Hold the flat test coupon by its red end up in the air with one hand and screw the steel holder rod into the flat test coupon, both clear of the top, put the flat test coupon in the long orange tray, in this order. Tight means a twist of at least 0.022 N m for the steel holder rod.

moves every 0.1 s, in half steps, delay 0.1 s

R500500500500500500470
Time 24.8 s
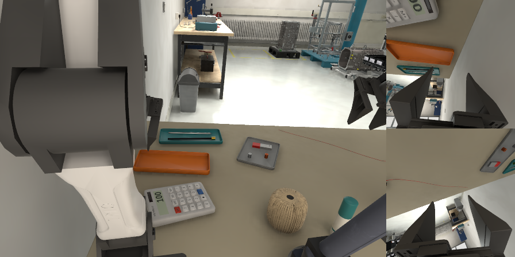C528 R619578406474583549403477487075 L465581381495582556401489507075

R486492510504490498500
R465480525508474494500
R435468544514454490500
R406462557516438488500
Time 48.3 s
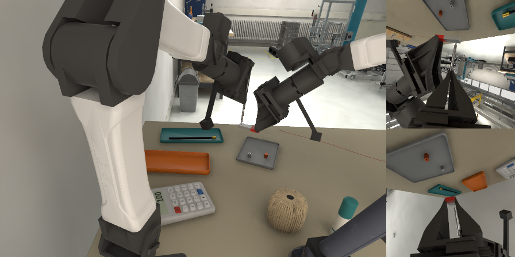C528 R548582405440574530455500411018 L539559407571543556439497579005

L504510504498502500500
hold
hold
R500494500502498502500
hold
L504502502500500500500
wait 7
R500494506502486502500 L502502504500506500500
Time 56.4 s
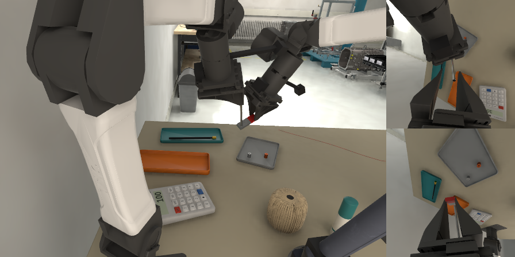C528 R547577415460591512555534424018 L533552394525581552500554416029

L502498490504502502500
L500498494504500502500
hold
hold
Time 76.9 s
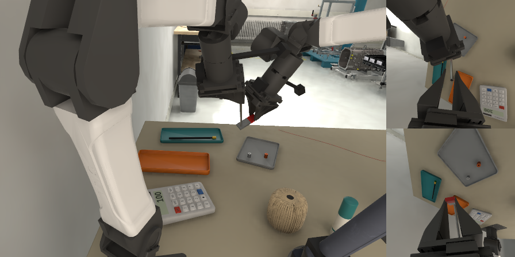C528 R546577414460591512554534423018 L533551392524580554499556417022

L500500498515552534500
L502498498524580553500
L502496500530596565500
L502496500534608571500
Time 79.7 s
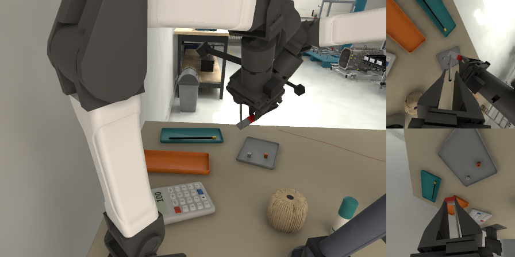C528 R546577414460591512555534423018 L533551392524580555564444553022

L502500498466390425500
L502500498466392425500
L500500500466392427500
L500502500466390427500
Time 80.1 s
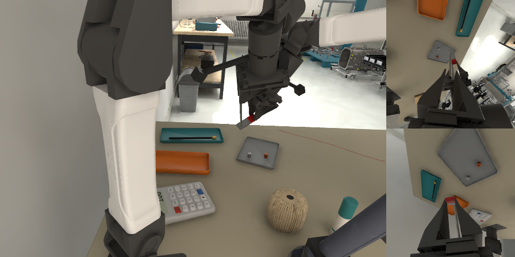C528 R546577414460591512554534423018 L533551392525580555484448584022

L500502500466390427500
L502500500466390425500
L502498500466390425500
L502500500466388425500
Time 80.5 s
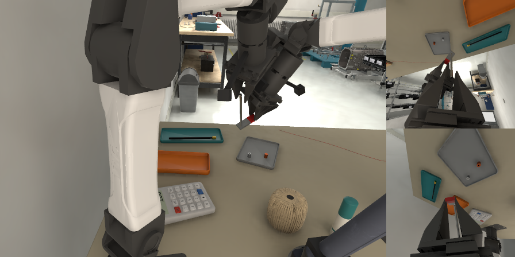C528 R546577414460591512554534423018 L533552392524580554415490553022

L500498500468390427500
L498496498468390425500
L498496500468392425500
L500498500468392425500
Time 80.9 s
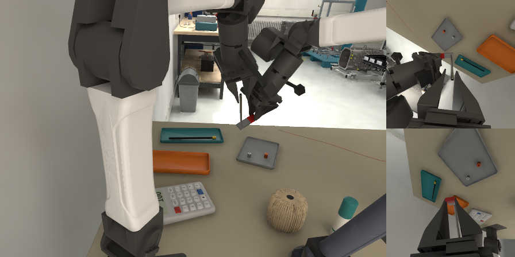C528 R546577414460591512555534423018 L533552392524580554410539481022

L500500500468390425500
L500498500466390425500
L498498502468396429500
L498498502479430453500
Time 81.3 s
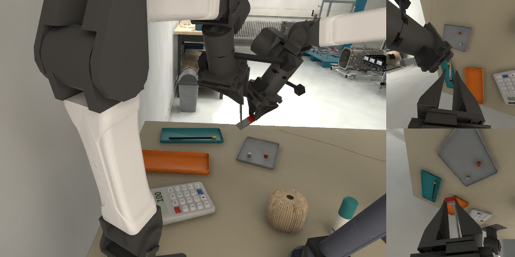C528 R546577414460591512554534423018 L534551392524581554471559425022

L496500502491466478500
hold
hold
L500500498506524516478
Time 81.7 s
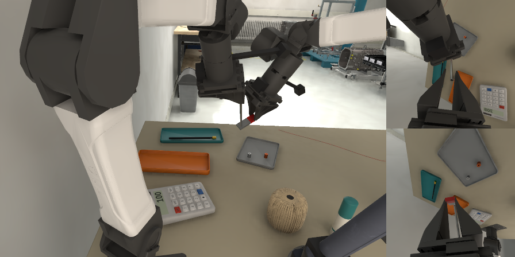C528 R546577414460591512555534423018 L533551392524581554498556417022

L500498498515552534500
L504496498526580553500
L502496500530598563500
L500494502532608569500
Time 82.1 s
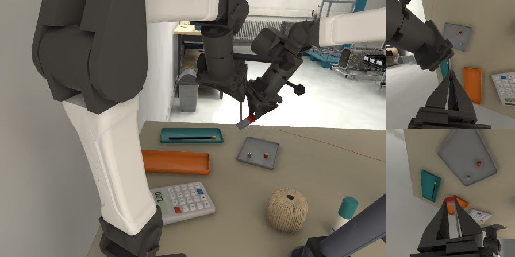C528 R546577414460591512555534424018 L533552392523581554457559432005

L502494500534610571500
L502492502534610573500
L502492502534612573500
L502492502534612573500
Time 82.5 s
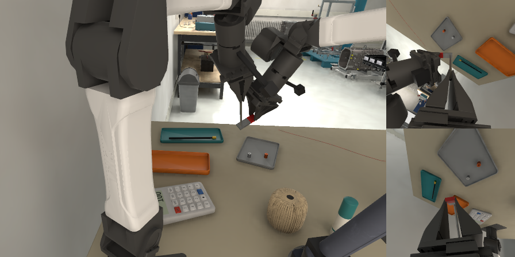C528 R546577414460591512555534424018 L533552392523581554405531494005

L502492500536612571500
L502490502534610571500
L504490502534612571500
L504490502534612571500
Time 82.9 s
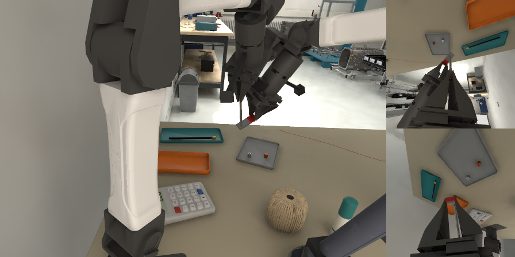C528 R546577414460591512555534424018 L533552392523581554424481562005

L504492500536612573500
L504492500536612571500
L504494502534612571500
L504494502534612571500
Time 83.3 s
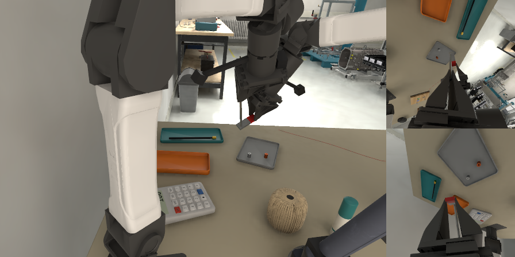C528 R546577414460591512554534423018 L533552392523581554500444583005

L504496500534610571500
L504496500534612573500
L504498500532604569500
L504498500521572547500
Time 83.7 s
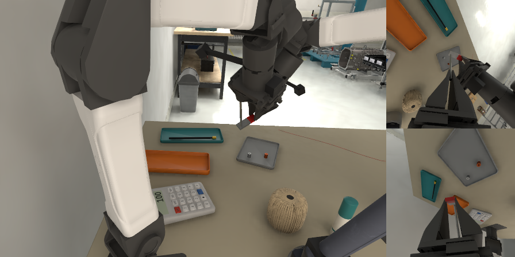C528 R546577414460591512554534423018 L533551392523581554575449543005

L506500498
L504500498502512504500
L502500500
hold
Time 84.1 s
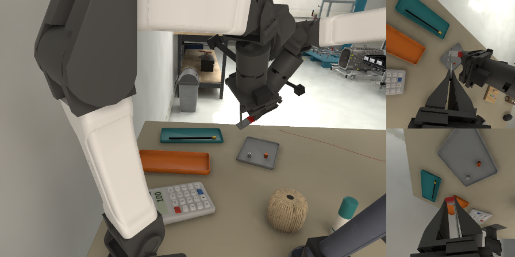C528 R546577414460591512555534424018 L533551392523580555589460521005

L504500498498498496517
L502500500493478482500
L502500500485452464500
L504500500476424447500
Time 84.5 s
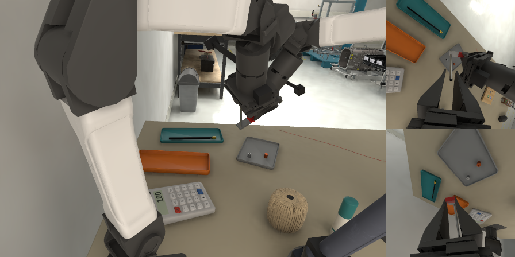C528 R546577414460591512555534424018 L533551392524580555584455529022

L506500500470404435500
L502500500468394427500
L502500498466390425500
L502500498466390425500
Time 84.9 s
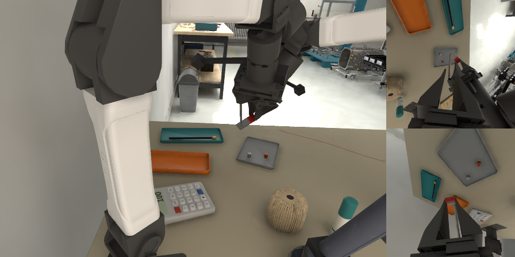C528 R546577414460591512555534424018 L533551392525580555527440576022

L502500500466388425500
L500500500466390427500
L500500500466390427500
L500500500466390425500
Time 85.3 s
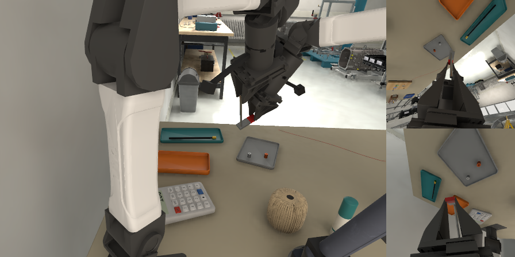C528 R546577414460591512555534424018 L533551392524580554445465576022

L502500500466390425500
L502498500466388425500
L500496500468390425500
L498496500468390425500
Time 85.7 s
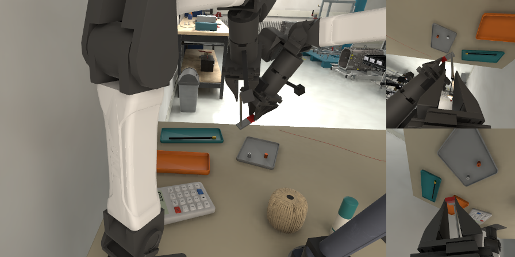C528 R546577414460591512555534424018 L534552392524581554403516519022

L498498500468390425500
L500498500468388425500
L500500500466388425500
L500498500468390425500
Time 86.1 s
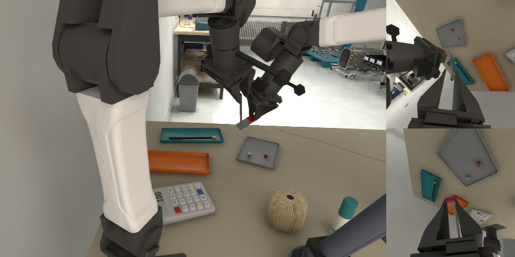C528 R546577414460591512555534424018 L533552392524581554434555448022

L500498502470396429500
L496500502479430451500
L498500502491468476500
L500500498498492494500
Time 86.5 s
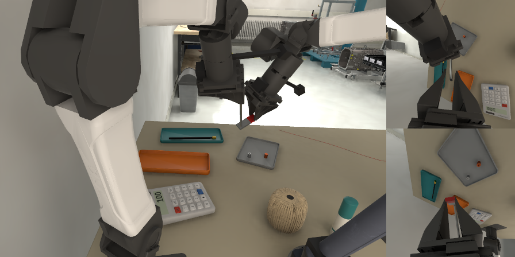C528 R546577414460591512555534424018 L533552392524581554496556418022

hold
hold
L500498498508524516478
L500498498515550534500
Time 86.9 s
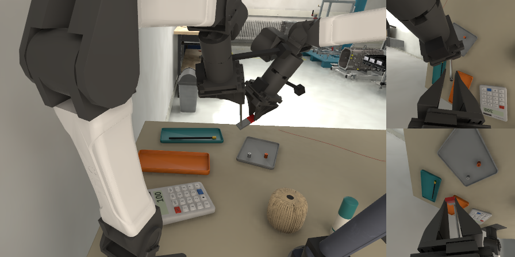C528 R546577414460591512555534424018 L533552392524581554497556417019

L502496500524580553500
L502496500530598565500
L502494500534608571500
L500494502534608571500
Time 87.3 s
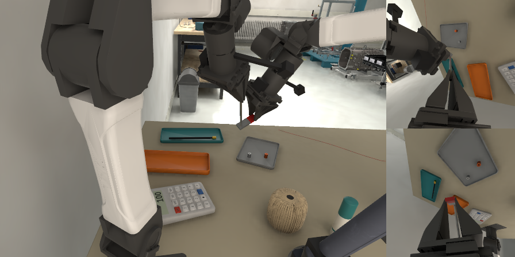C528 R546577414460591512555534424018 L533552392524581554438555444005

L500492502534610571500
L500490502534610571500
L502490502536612573500
L502488502536612573500
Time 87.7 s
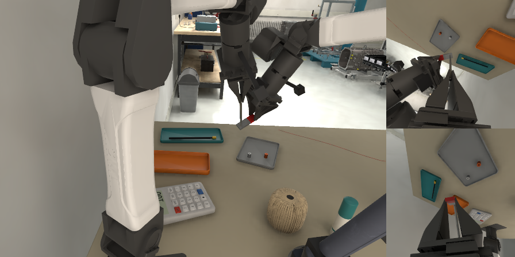C528 R546577414460591512555534424018 L533553392523581553403520513005

L502488502536612571500
L502488502536612571500
L504488502536612571500
L504490502534612571500
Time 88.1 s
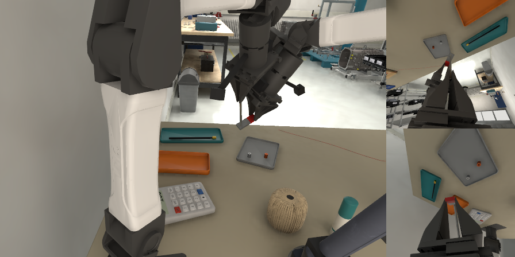C528 R546577414460591512555534424018 L533552392523581554439469573005

L504492502534612571500
L504492502534612571500
L504494502534612571500
L504494502534612571500
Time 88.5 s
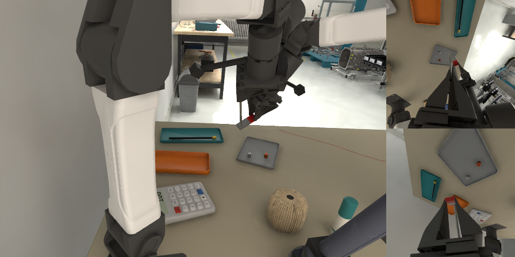C528 R546577414460591512554534423018 L533552392523581554521442579005

L504496500534612573500
L504498500532606569500
L504498500521572545500
L506500498511536522500
